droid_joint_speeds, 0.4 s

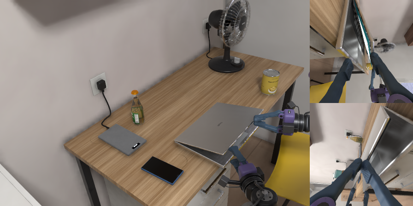R joints 102 112 -127 115 23 23 -41, 428 -469 74, 91 41 -10, -11 -1 -99, 0. L joints 56 -16 -98 86 -26 -66 4, 409 -291 38, 78 -61 -11, 15 3 99, 40. Torso joints 11. Camera 80 354 743, 61 -56 -56, -71 -69 -8

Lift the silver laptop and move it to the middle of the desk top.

[-0.24, 0.13, 0.21, 0.09, -0.12, 0.03, 0.12, 1.00, -0.06, -0.05, -0.06, 0.14, -0.03, -0.20, -0.05, 0.60, -0.001]
